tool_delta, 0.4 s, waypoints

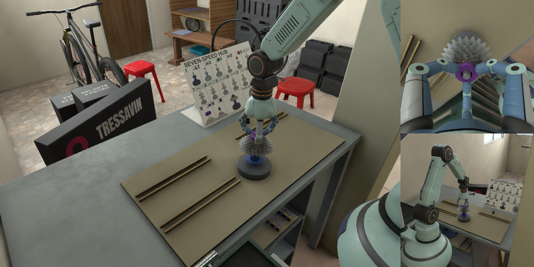R 163 517 696, 0 100 0, 78 0 -62, 35, tips 0 -26 132, 21 13 132, -22 12 132. Base. Camera 1490, -3 58 81, 100 4 0

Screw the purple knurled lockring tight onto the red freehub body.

R500500501500500500510t500494500i505502500m496502500
